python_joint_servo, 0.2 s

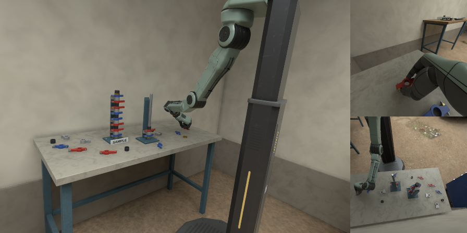R joints 26 29 50 -49 -85 149, 535 -426 784, 24 -52 -82, -91 -42 0, 14, tips 19 32 148, 21 77 150, 8 53 79, -13 49 71. Torso joints 684. Base. Camera -264 945 1205, 54 -81 -21, -82 -57 9
arm.servo_j([0.446, 0.512, 0.870, -0.856, -1.478, 2.603])
arm.gripper.move(0.014)
arm.move_thumb(0.019, 0.032, 0.148)
arm.move_index(0.021, 0.077, 0.150)
arm.move_middle(0.008, 0.053, 0.079)
arm.move_ring(-0.013, 0.049, 0.071)
torso.move(0.684)
base.move(0.000, 0.000, 0.000)

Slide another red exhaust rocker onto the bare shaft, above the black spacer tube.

arm.servo_j([0.445, 0.507, 0.888, -0.858, -1.487, 2.594])
arm.gripper.move(0.000)
arm.move_thumb(0.021, 0.046, 0.145)
arm.move_index(0.023, 0.064, 0.146)
arm.move_middle(0.008, 0.053, 0.076)
arm.move_ring(-0.013, 0.050, 0.069)
